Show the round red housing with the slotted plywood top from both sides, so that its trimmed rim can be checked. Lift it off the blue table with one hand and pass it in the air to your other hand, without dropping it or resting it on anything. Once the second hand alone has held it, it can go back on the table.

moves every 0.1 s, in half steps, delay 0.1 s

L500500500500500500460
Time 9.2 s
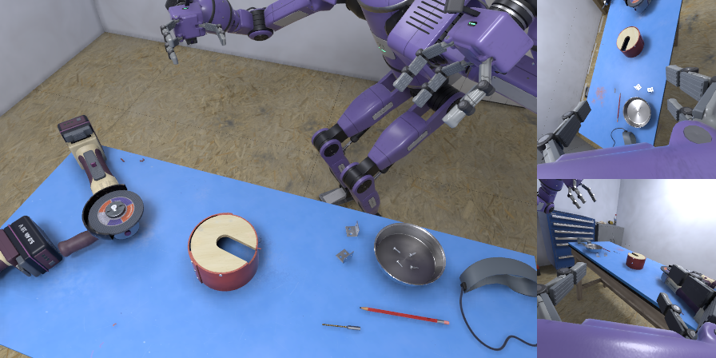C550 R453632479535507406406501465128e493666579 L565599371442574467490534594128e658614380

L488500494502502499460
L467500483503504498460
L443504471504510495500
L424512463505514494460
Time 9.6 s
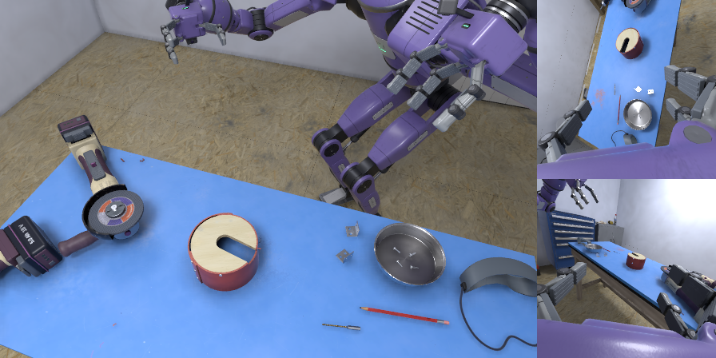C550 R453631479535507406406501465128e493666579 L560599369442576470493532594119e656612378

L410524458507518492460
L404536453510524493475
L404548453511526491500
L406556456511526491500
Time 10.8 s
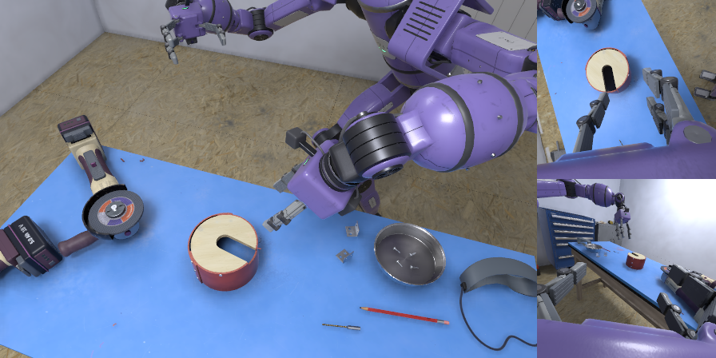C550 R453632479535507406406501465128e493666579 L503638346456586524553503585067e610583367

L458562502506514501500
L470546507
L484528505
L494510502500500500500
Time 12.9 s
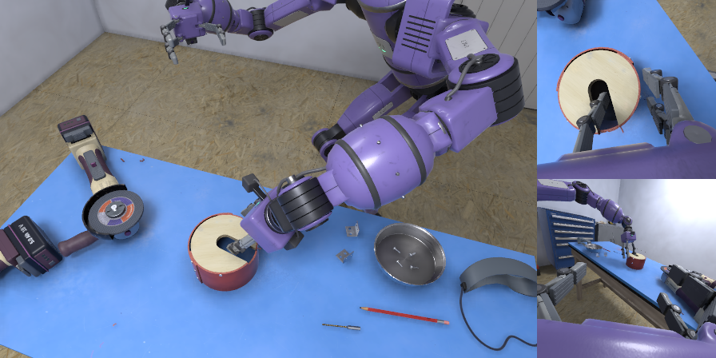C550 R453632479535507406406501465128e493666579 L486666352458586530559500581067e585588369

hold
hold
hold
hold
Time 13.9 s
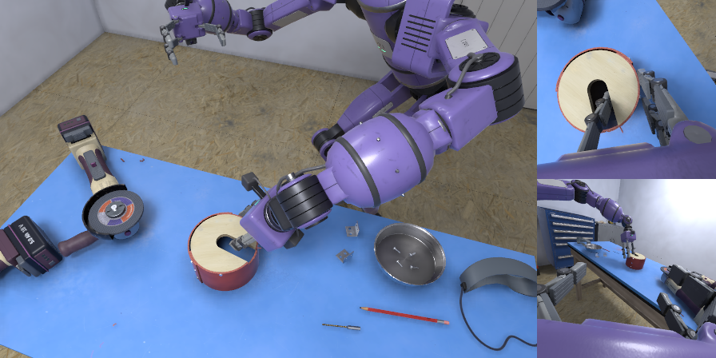C550 R453630475535508407406501465128e492666578 L486664352459586530559500581049e585587369

R511468403513504510500 L502440506498504504500
R515462388515504513460 L500432510496510505500
R516460379519504515466 L501432514496516505500
R515462378523504517500e436428413 L503436520494520505500
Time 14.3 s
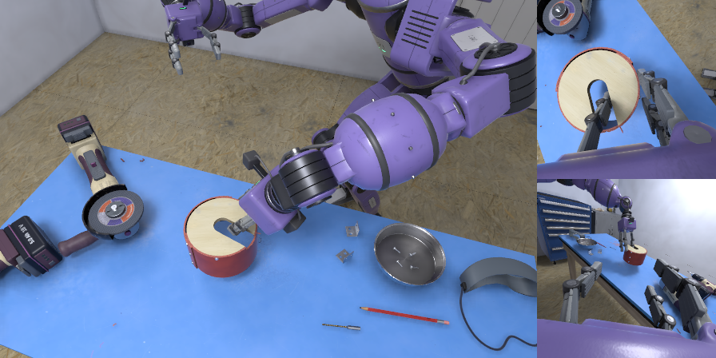C550 R456623453533521408406497466088e481658568 L487651354458586531563503578049e588583369

R515464378525504519500 L505440526492524506500
R516464377526504521500 L504450532492528506500
R514466376529504521500 L502458536490532507500
R514470376529502521500 L500468540489532506500
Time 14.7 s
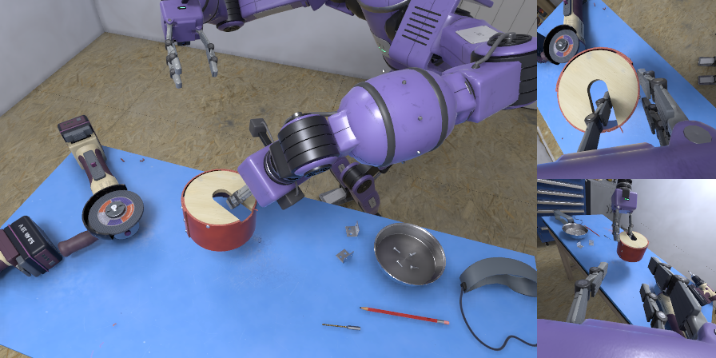C550 R459615425527543414406491466068e468640546 L488639360461586533577510564049e590580370

R515476375530502523500 L502476542489530506500e503496500
R515482375533502523500 L499482538489528506500e502502499
R518490378533502523500 L501488534491522504500e500498500
R517502391529502521500 L499490528495516504500
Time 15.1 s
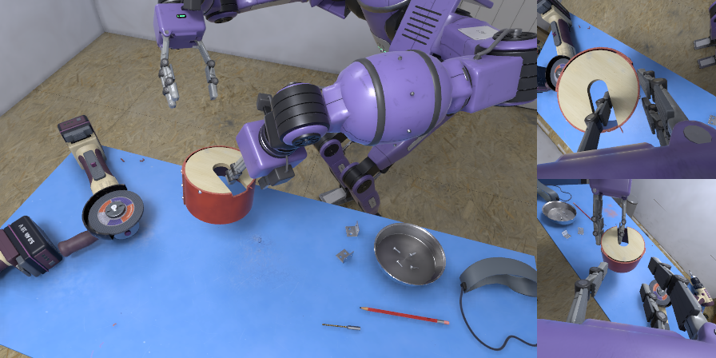C550 R462611398519566427408485463068e465618517 L488634368466588534588517544049e590579370

R514514409523502517500 L500492523497512502500
R509520436514502512500
R506524458506502505500 L500498503
R500518480
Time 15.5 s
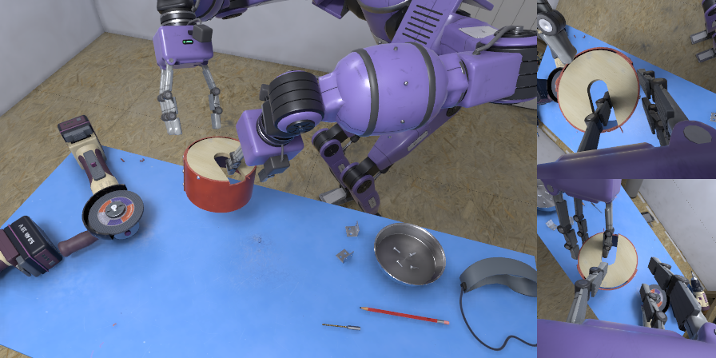C550 R464614380511578438410481461069e474604493 L488634372468588534591519537049e590578370

hold
R500500500498500501500
hold
R500502497
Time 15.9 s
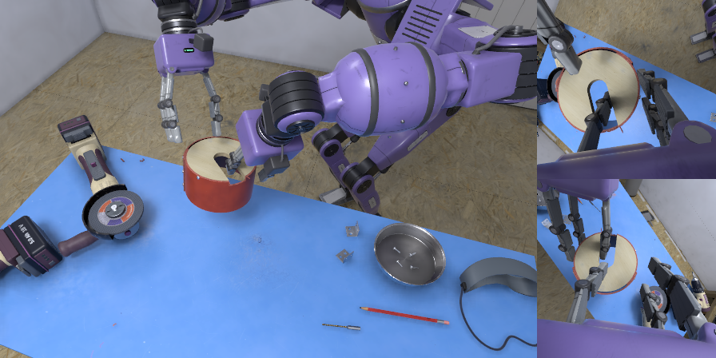C550 R465615378511578438410481461069e475604491 L488633372468588534591519537049e590578370

R505518486500502500500
R508534474500504500500
R508542468 L502498499
R507542467
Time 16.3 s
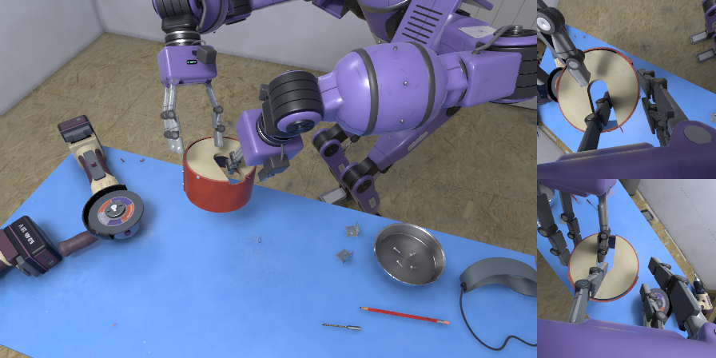C550 R466620374510578438409481462069e476606489 L488633372468588534591519537049e590578370

R507536472
R503528478
R503520485
R503514490
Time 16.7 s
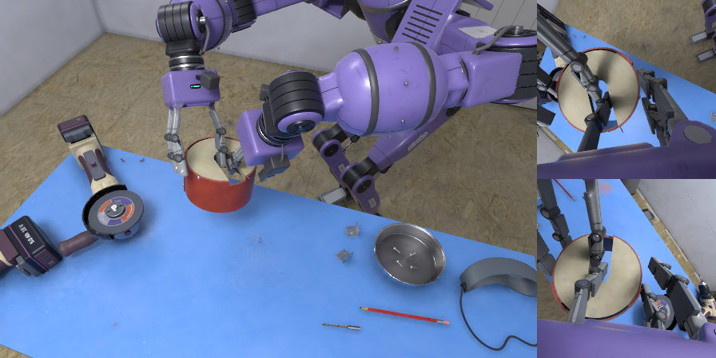C550 R467628368510578438409481462068e479609484 L488633372468588534591519537049e590578370

hold
hold
R500498500500500500467
hold
hold
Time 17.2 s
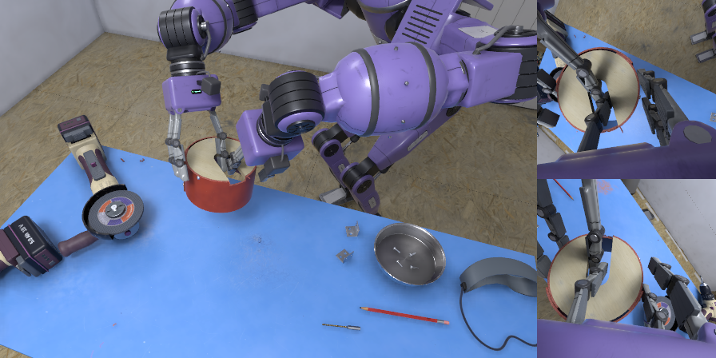C550 R467629368510578438409481462069e479609484 L488633372468588534591519537049e590578370

hold
hold
hold
hold
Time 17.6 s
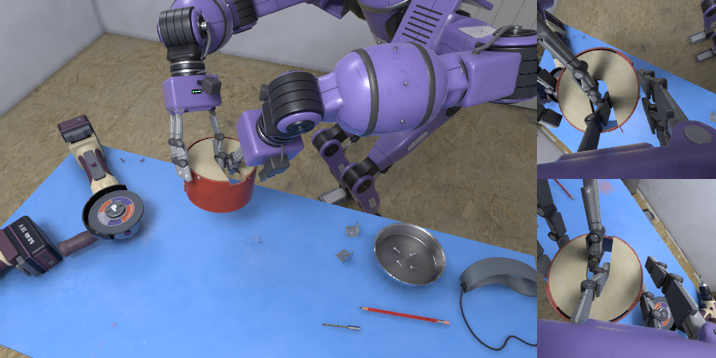C550 R467629368510578438410480462058e479609484 L488633372468588535591518537049e590578370

R500500500
hold
hold
L498500501500500503512
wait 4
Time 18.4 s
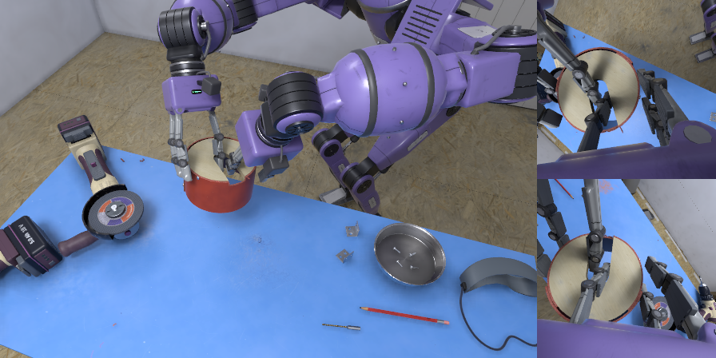C550 R467629368509578438410480462057e479609484 L488634372468588535591519537051e590578370

hold
L505492496
L508478491
L516460485
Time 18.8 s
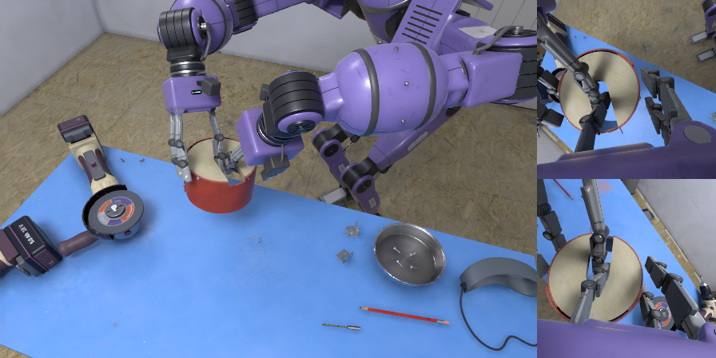C550 R467629367509578438409481462057e479609484 L488633372467588535591519537062e591578370

L524444479
L540434470499492498500
L562428463499480498500
L586438462500470500500
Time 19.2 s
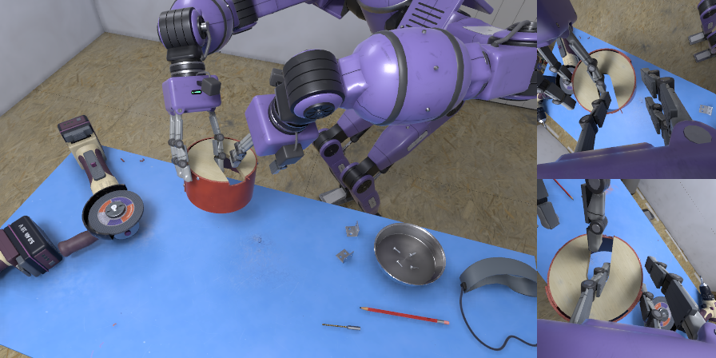C550 R467629367510577438409481462057e479609484 L494621367467588533590519539062e595576370

L603460464500458500500
L595482470502460499500
L575494480502476499500
L547500489502490499500
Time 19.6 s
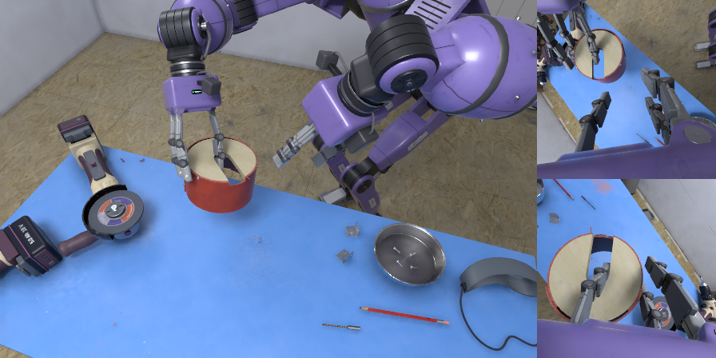C550 R467629368509578438409481462057e479609484 L514611359458588523576520562062e616584368

L519500495500496500500
hold
L498500501
hold
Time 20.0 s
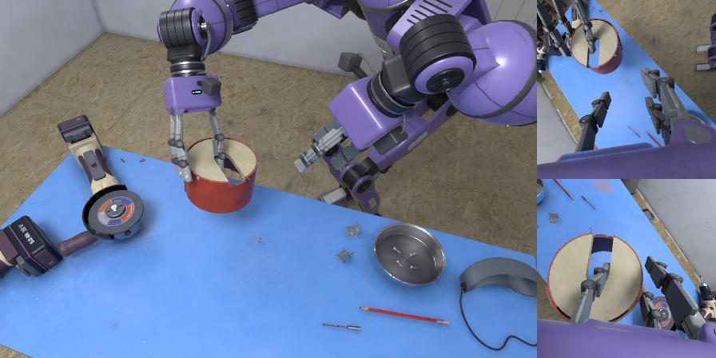C550 R467629367509578438409481462057e479609484 L520611357457588521572520566062e622588367

hold
R504502492500510497500
R507508482500520493500
R510518477501530489500
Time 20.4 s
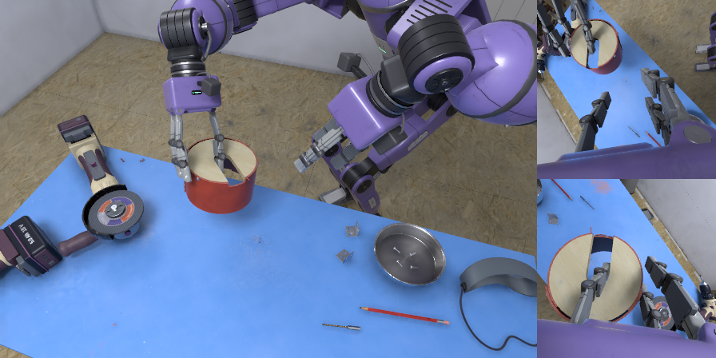C550 R467629367508577437408481465057e480609483 L520611357457588521573520566062e622588367

R510528480503538488500
R511538481505544486500
R512544486505548486500e515522483
R511552489506548488500
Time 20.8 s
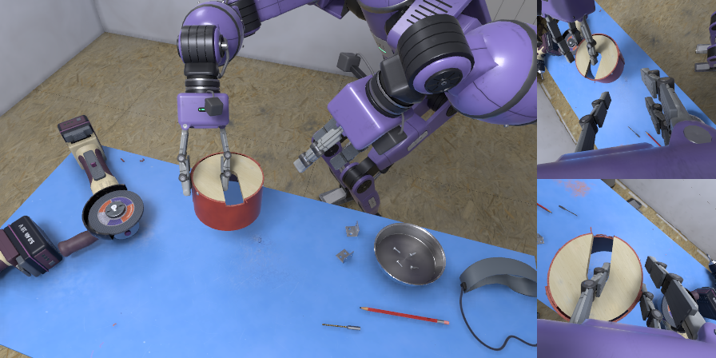C550 R469636362498578438401490492057e482612480 L520611357457588521573520566062e622588367

R512558493506548488500
R512566496506548488500
R512570496507544490500
R510570497507532492500
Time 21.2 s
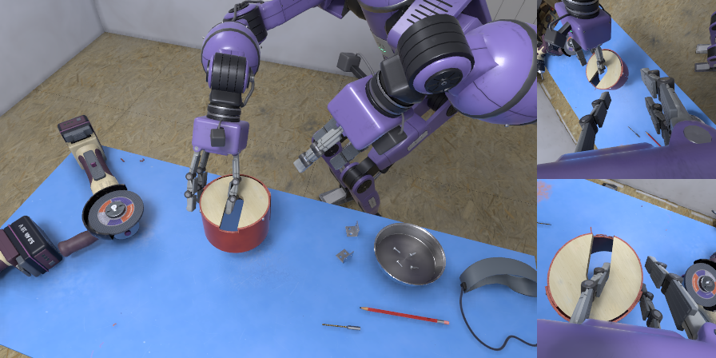C550 R472649360483582445404499529057e486617476 L520611357457588521573520566062e622588367

R509562498504520495500
R504548499502510496500
R501532502
R501520502
